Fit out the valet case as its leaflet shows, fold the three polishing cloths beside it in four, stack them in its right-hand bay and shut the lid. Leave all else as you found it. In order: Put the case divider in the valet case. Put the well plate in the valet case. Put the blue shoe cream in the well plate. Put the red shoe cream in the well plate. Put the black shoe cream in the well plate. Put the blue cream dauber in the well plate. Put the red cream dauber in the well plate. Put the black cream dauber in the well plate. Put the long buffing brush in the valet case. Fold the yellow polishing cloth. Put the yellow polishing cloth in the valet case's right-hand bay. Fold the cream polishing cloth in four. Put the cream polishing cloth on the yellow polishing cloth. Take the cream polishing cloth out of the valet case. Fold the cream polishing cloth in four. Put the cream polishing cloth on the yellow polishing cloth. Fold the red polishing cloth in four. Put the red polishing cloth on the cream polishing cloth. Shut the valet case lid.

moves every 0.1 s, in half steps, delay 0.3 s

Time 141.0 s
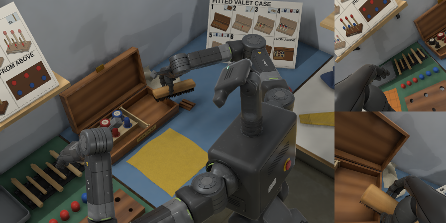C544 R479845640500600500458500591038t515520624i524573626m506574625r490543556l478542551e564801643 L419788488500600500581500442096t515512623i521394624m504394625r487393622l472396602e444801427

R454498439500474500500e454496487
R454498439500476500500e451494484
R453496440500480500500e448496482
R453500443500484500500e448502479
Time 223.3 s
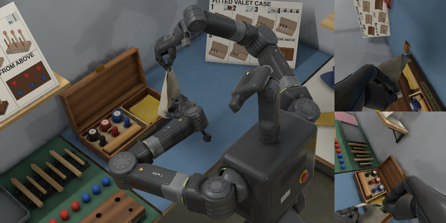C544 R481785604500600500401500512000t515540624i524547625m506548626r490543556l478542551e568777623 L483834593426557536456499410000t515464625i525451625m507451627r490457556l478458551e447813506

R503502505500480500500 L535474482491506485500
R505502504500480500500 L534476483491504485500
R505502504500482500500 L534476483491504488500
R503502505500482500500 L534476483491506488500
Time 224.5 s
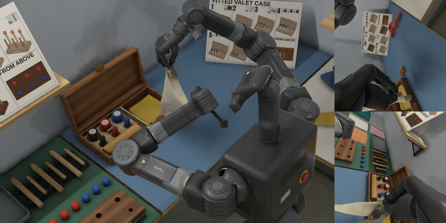C544 R483789608500600500404500471000t515541624i524547624m506548626r490543556l478542551e568784625 L505821583449580531445497417000t516464625i525451625m507451627r490457556l478458551e451806513

R505516504500482500500 L525476491491506488500
R505516504500480500500 L525478494490506487500
R503516505500480500500 L524478496491506485500
R502518504500482500500 L520480498493504487500
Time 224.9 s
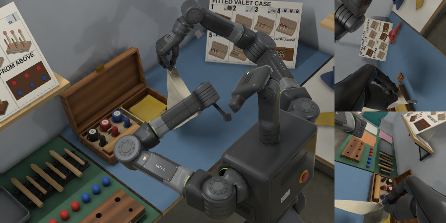C544 R483792610500600500409500459000t515541624i524547624m506548626r490543556l478542551e568785625 L511817582457586528442497419000t516464625i525451625m507451627r490457556l478458551e453803516

R502520504500482500500 L520480498491504488500
R502522504500480500500 L520480498491506488500
R503526505500480500500 L518480499493506487500
R502526504502482501500 L516482502493506487500
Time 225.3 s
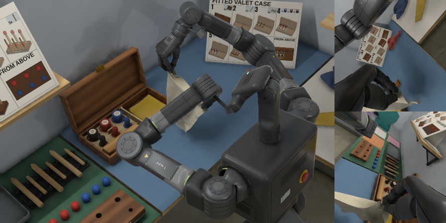C544 R484796612500600499416500446000t515541624i524547624m506548626r490543556l478542551e567789625 L516813581467591523438498421000t516464625i525451625m507451627r490457556l478458551e455802519

R503528502502482501500 L515482504491506488500
R503526502501482498500 L512486504491506488500
R503524502501484498500 L511488506493504489500
R502520501500488500500 L508490503496504492500
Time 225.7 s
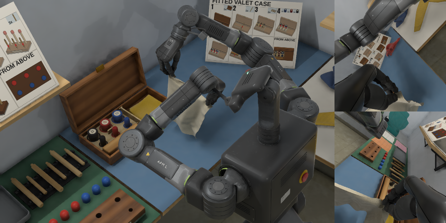C544 R484802613500600500424499435000t515541624i524547624m506548626r490543556l478542551e567792626 L520809582476595519435499424000t516464625i525452625m507451627r490457556l478458551e457801521

R502514501500492500500 L506492502497502495500
R502506501500494500500
hold
L501498496501500498500
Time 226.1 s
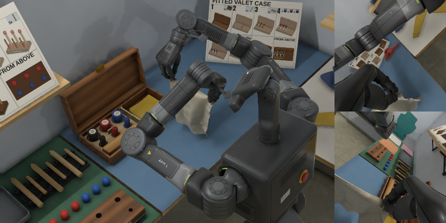C544 R485807614500600500431500428000t515541624i524547625m506548626r490543556l478542551e566795626 L522808583483597515432500426000t516464625i525452625m507451627r490457556l478458551e458802523

hold
hold
hold
hold
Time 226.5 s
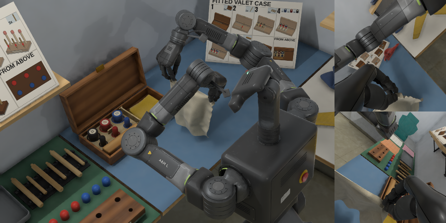C544 R485808614500600500432500427000t515541624i524547625m506548626r490543556l478542551e565796625 L522808584485598514432500426000t516464625i525452625m507452626r490457556l478458551e459802523

hold
hold
hold
hold
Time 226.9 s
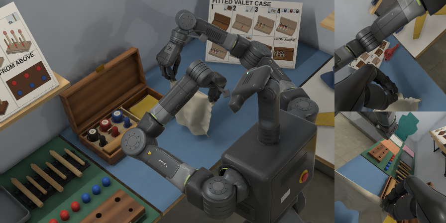C544 R485808614500600500432500427000t515541624i524547625m506548626r490543556l478542551e565796625 L522808584485598514432500426000t516464625i525452625m507452626r490457556l478458551e459802523

hold
hold
hold
hold
